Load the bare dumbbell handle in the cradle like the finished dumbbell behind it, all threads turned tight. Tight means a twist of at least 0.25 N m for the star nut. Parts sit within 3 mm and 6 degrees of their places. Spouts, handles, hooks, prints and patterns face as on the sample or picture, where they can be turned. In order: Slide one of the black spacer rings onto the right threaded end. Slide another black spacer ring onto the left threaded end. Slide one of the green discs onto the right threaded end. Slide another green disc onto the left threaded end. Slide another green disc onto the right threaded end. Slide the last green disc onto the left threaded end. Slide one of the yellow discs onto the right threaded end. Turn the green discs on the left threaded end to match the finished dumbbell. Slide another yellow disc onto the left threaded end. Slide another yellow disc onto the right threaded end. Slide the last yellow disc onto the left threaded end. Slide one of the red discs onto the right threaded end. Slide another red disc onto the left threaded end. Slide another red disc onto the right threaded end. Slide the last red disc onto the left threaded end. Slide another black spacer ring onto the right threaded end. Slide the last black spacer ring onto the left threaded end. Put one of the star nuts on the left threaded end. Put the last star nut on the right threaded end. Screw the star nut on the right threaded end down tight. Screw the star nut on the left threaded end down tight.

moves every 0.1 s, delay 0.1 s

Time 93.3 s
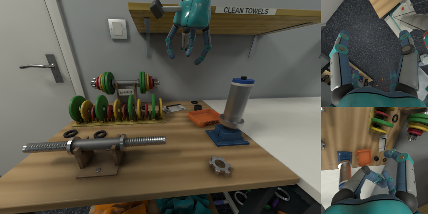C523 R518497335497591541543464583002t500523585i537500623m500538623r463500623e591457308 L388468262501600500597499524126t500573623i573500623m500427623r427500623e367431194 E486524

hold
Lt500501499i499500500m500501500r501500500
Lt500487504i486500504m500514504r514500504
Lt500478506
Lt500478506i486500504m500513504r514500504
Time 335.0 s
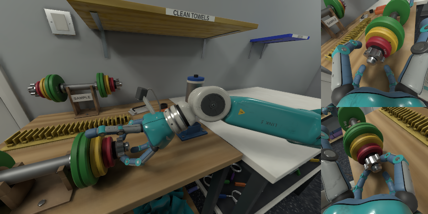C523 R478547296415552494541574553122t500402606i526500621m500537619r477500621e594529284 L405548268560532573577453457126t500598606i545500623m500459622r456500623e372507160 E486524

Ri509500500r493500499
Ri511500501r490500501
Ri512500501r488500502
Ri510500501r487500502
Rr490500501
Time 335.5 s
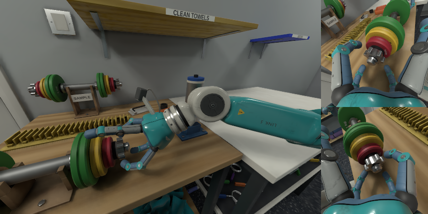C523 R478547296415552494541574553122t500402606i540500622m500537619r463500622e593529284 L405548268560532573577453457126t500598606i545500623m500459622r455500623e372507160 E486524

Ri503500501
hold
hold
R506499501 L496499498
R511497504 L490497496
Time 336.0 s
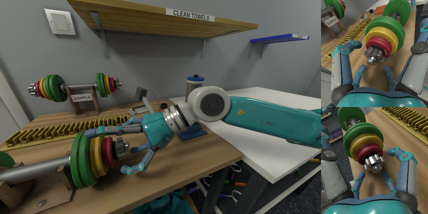C523 R478547296415552494541574553122t500402606i545500623m500537619r456500623e594529284 L404548268560532573577453457126t500598606i545500623m500459622r455500623e372507160 E486524

R516488506 L485489493
R519478506 L481479492
R518472507 L482472492
R515470506 L485469494
R511476504 L490476496
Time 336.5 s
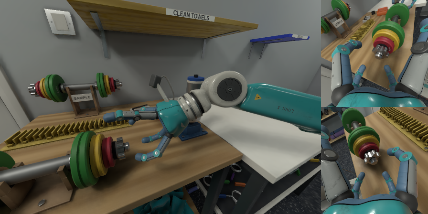C523 R487538300415552494541574553122t500402606i545500623m500537619r456500623e602522287 L396538264560532573577453457126t500598606i545500623m500459622r455500623e371500156 E486524

R507484502 L494485497e497488498
R503492500 L497492498e499495499
Le500499500
hold
R500499500
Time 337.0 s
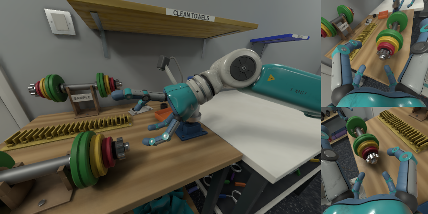C523 R490532301415552494541574553122t500402606i545500623m500537619r456500623e604519288 L393533264560532573577453457126t500598606i545500623m500459622r455500623e370496155 E486524

hold
hold
hold
R500498500 L499500500
hold
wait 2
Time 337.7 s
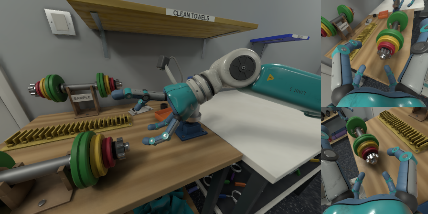C523 R490532301415552494541574553122t500402606i545500623m500537619r456500623e604519288 L393533264560532573577453457126t500598606i545500623m500459622r455500623e370497155 E486524

hold
R500499500
hold
hold
hold
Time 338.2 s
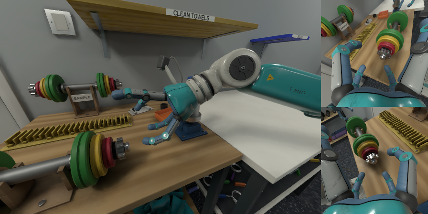C523 R490532301415552494541574553122t500402606i545500623m500537619r456500623e604519288 L393533264560532573577453457126t500598606i545500623m500459622r455500623e370497155 E486524

hold
hold
hold
hold
hold
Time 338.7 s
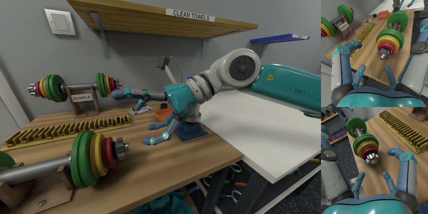C523 R490532301415552494541574553122t500402606i545500623m500537619r456500623e604519288 L393533264560532573577453457126t500598606i545500623m500459622r455500623e370497155 E486524

done
